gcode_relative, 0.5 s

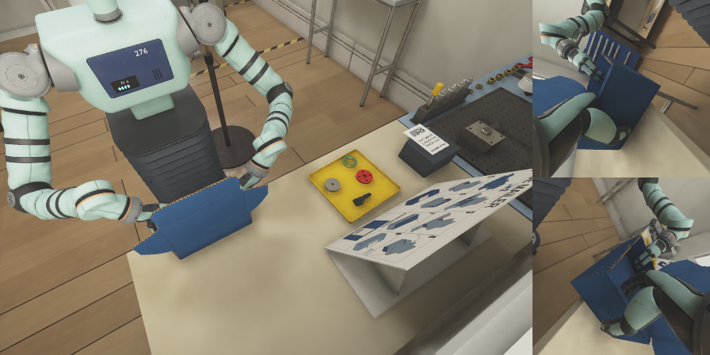R 469 -93 828, 31 -2 -95, 1 100 -2, 50, tips 13 9 104, 17 72 105, 3 71 105. L 487 114 799, 31 -10 -95, 2 99 -10, 4, tips 12 -37 102, 18 -52 105, 4 -53 104. Base. Camera 859 9 1463, -52 26 -81, 49 87 -4

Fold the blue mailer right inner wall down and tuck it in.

T1 G91 G1 X9.2 Y-6.3 Z-9.6 A-10.8 B-0.6 C-3.8 S49.5
T2 G91 G1 X0.0 Y0.0 Z0.0 A0.0 B0.0 C0.0 S0.5
